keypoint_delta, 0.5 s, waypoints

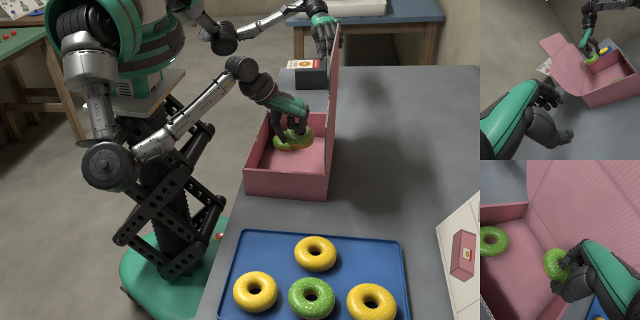R 69 514 830, 0 100 -1, 98 1 19, 9, tips 15 31 124, 15 64 125, 7 45 63, -10 43 56, -22 41 51. L 209 460 1205, 6 86 -50, -8 50 86, 50, tips 15 -14 124, 21 -79 125, 4 -79 126, -13 -80 122, -28 -82 109. Base. Camera 1442, -6 56 82, 99 10 0

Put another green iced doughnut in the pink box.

R542517617509499503492499499t501508498i501490497m500500500r500499500l501499500 L500500500500498496500502504t500500500i500499501m500500500r500499500l500501500 B500500500
